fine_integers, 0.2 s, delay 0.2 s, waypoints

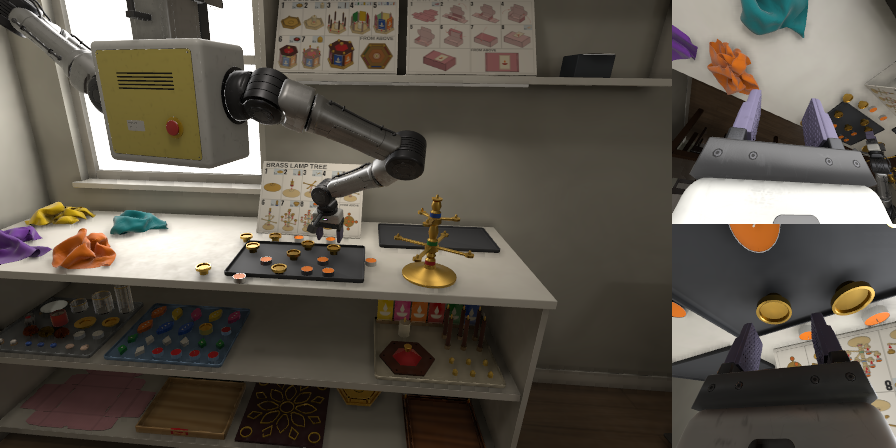R 350 -283 74, 26 0 -97, 1 100 0, 62. L 289 459 381, 0 0 -100, 60 -80 0, 52. Base. Camera -802 -692 570, 89 30 -35, 32 -95 1
34970,-28338,7399,101,28815,-22,6200,28902,45945,38133,29770,10013,51,5236,0,0,0

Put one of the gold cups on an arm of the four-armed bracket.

34454,-29479,5900,112,28929,-79,6200,28991,45983,38182,29784,10013,58,5236,-34,27,0
